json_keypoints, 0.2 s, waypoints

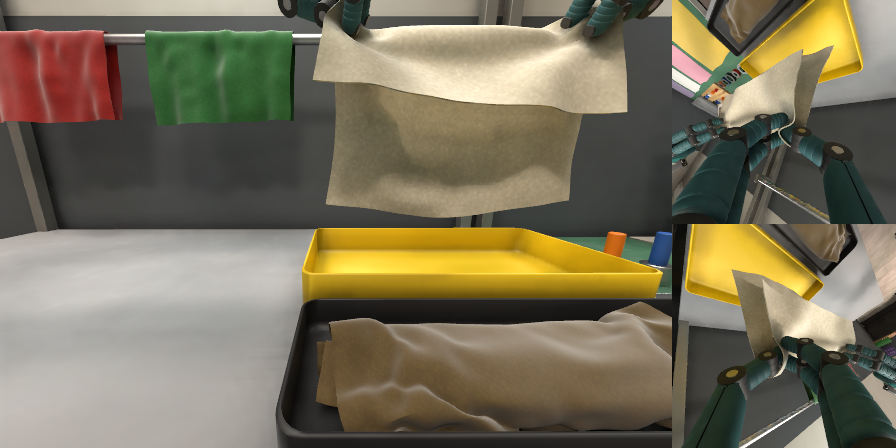R 437 -228 270, 34 62 -71, -64 70 30, 0, tips 0 -4 146, 12 4 147, -12 4 147. L 438 -10 272, 34 -62 -71, 65 70 -30, 0, tips 0 5 146, 12 -4 147, -12 -4 147. Base. Head 0 13. Camera 194 0 136, 98 0 -22, 0 -100 0
{"right": {"points": [396.4, -302.4, 354.7, 443.8, -235.0, 267.0, 430.9, -221.0, 273.1], "thumb": [0.0, -4.1, 145.8], "index": [11.5, 4.4, 147.4], "middle": [-11.5, 3.6, 147.1]}, "left": {"points": [396.8, 64.5, 356.9, 444.5, -2.9, 269.3, 431.5, -16.9, 275.3], "thumb": [0.0, 5.3, 145.5], "index": [11.5, -3.6, 146.6], "middle": [-11.5, -4.1, 147.3]}, "base": [0.0, 0.0, 0.000], "head": [0.001, 0.219]}

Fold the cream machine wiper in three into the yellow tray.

{"right": {"points": [405.2, -303.4, 343.6, 441.4, -237.2, 249.7, 429.5, -223.0, 257.3], "thumb": [0.0, 15.9, 134.3], "index": [11.5, -13.0, 138.4], "middle": [-11.5, -12.5, 139.1]}, "left": {"points": [406.2, 63.9, 345.7, 442.0, -2.8, 252.1, 429.9, -16.9, 259.6], "thumb": [0.0, -14.0, 134.4], "index": [11.5, 11.1, 139.4], "middle": [-11.5, 12.1, 138.8]}, "head": [0.001, 0.221]}
